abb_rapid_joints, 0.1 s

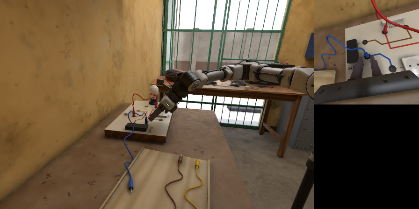R joints 64 90 -95 117 55 -58 56, 821 -24 78, 66 10 -75, 13 -99 -1, 22. Torso joints 595. Base. Camera 610 628 360, 27 -91 -31, -96 -29 3
MoveAbsJ [64.2,90.0,-94.6,116.5,55.0,-58.2,56.1], vmax, fine, tool0;
g_MoveTo 21.9;
Set_torso [594.7];
Set_base [0.0,0.0,0.0];

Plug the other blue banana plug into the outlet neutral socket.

MoveAbsJ [64.4,92.4,-90.2,117.6,63.2,-62.7,57.1], vmax, fine, tool0;
Set_base [-0.1,0.0,0.0];
